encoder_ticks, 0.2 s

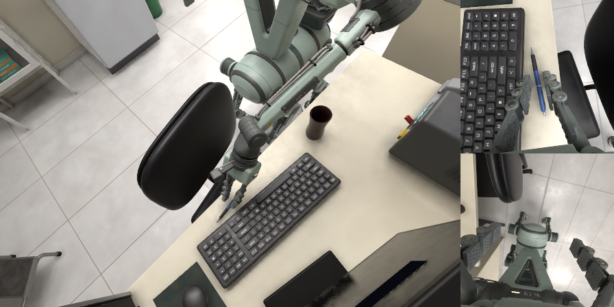R joints 146 6 -113 66 146 -102 55, 481 28 373, 0 0 -100, 0 -100 0, 116. L joints -49 138 23 84 109 -35 33, 712 393 41, 50 5 -87, 10 -100 0, 22. Torso joints 217. Camera 765 576 707, -21 -39 -90, -70 70 -14
3708,2118,765,2803,3706,888,2669,116,1485,3617,2313,3008,3288,1655,2425,22,217

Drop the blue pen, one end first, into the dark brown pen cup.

3708,2117,765,2802,3706,888,2668,116,1472,3618,2309,3007,3280,1669,2432,22,217
